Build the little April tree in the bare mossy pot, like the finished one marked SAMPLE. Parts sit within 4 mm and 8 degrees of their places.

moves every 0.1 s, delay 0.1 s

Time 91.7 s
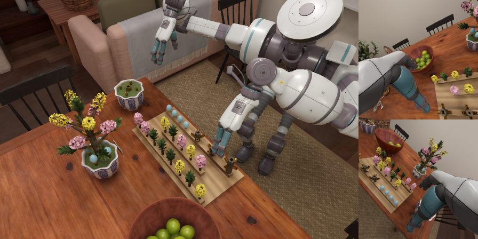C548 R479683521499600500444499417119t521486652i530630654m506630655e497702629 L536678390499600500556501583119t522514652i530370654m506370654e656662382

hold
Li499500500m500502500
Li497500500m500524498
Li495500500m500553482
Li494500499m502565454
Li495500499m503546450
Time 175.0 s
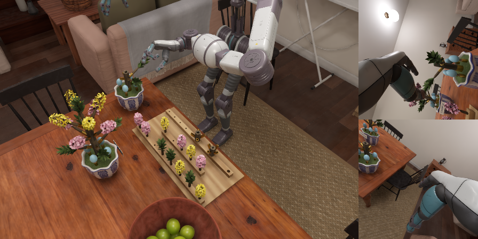C548 R399683635500600500425499433119t521486652i530630654m506630655e470659751 L459698513460547422585552488035t522480653i522404654m509446592e575661465

L507502446505487491500e519485490
L506505446506487491500e517487492
L505504446506486491500e514487493
L505505445506486491500e511487495
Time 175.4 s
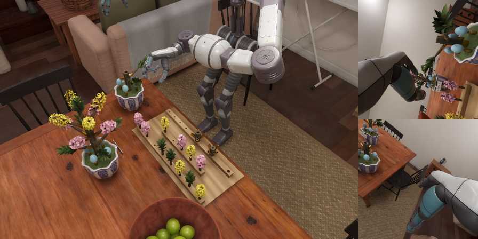C548 R399683636499600500425499433119t521486652i530630654m506630655e470659751 L463700490482558420591541509035t522480653i522404654m509446592e583655462

L505509446506486490500e509489496
L504508446506486491500e506490496
L503509446506487491500e504491497
L504513447506487491500e502495498
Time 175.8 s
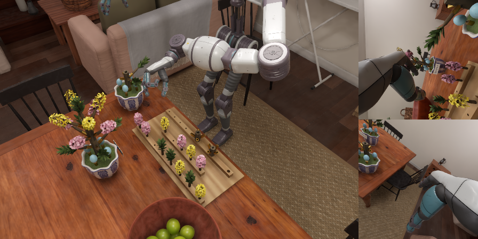C548 R399683636500600500425500433119t521486652i530630654m506630655e470659751 L467705467507566425591526531035t522480653i522404654m509446592e586651460

L504512446505487492500e499495499
L504516447505488492500e497497500
L503519448505489492500e495499501
L503522451505489493500e492502502
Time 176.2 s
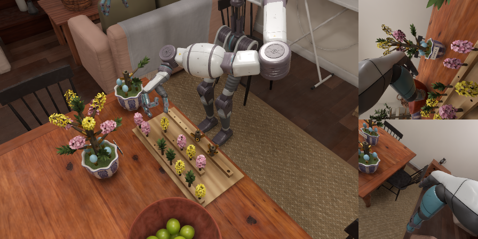C548 R399683636499600500425499433119t521486652i530630654m506630655e470659751 L470711444528569434586512549035t522480653i522404654m509446592e585650460

L502528455504490494500e489506503
L502530465503492495500
L501528478502495496500
L500520490501497498500
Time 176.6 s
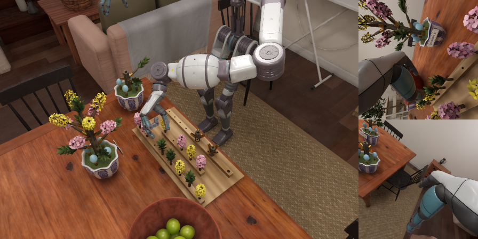C548 R399683635500600500425500433119t521486652i530630654m506630655e470659751 L472723429542570442580502560035t522480653i522404654m509446592e580653462

L500510498
hold
L500500501
hold
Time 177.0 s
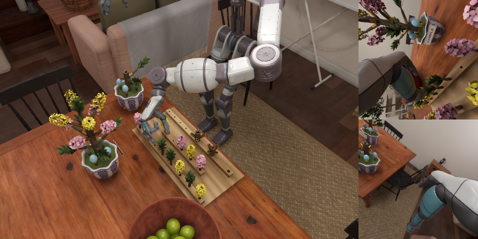C548 R399683636500600500425499433119t521486652i530630654m506630655e470659751 L472726429543570443579501561035t522480653i522404654m509446592e579654462

hold
L500511500
L500521501501501500500
L501527501e497509503
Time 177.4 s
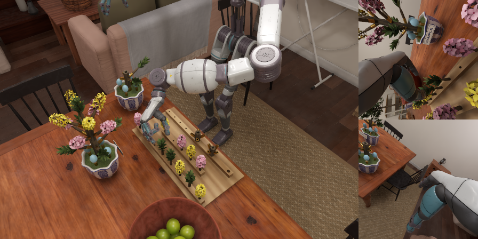C548 R399683636500600500425500433119t521486652i530630654m506630655e470659751 L472731429543570443579501561035t522480653i522404654m509446592e579657463

L500524500
L500521500
L500518501
L500510500
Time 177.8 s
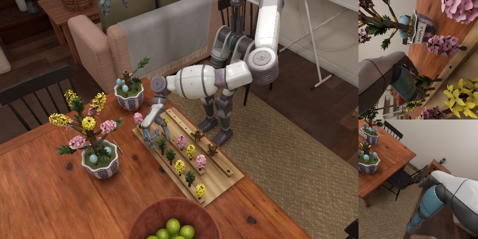C548 R399683636500600500425500433119t521486652i530630654m506630655e470659751 L472740429543570443580500560035t522480653i522404654m509446592e577660464

hold
hold
Lt500498500i500501500
Lt500495500i500505500
hold
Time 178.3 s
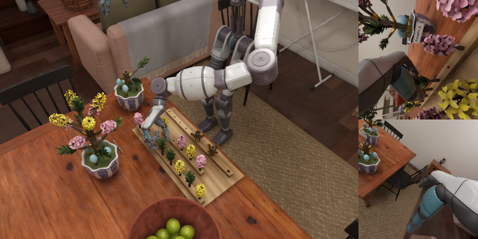C548 R399683636500600500425500433119t521486652i530630654m506630655e470659751 L472740429542570443580501560034t522479653i522405654m509446592e577661465

Lt500496500i500505500
Lt500496500i501504500
Li501504500
Lt500496500i501504500
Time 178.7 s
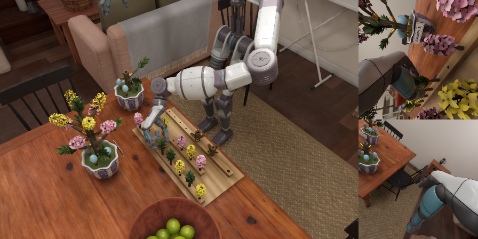C548 R399683636500600500425500433119t521486652i530630654m506630655e470659751 L472740429542570443580501560026t522475653i522411655m509446592e577661465

Lt500498500i500502500
Lt500496499i500503499m500500496
hold
Lt500495499i500505499m500500496
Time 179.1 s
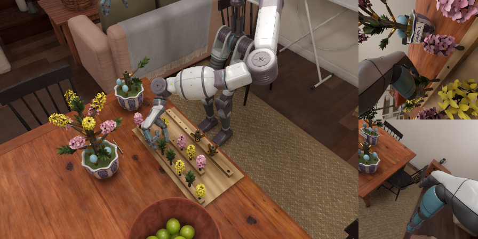C548 R399683636500600500425500433119t521486652i530630654m506630655e470659751 L472740429542570443580501560024t522473653i522412654m509445589e577661465

Lm500500496
Lm500500496
Lm500500496
hold
